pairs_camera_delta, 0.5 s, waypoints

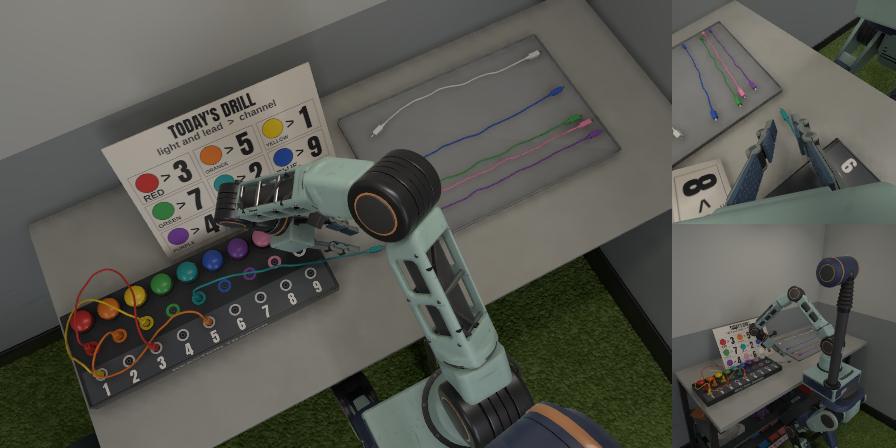R 25 31 1148, 70 22 68, 4 94 -35, 29. Base. Camera 1178, -1 -35 -94

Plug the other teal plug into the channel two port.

position x=+46 y=+20 z=+58 rotation rx=-0.2 ry=-3.6 rz=-11.3 | base forward=+0 left=+0 turn_left=+0.0
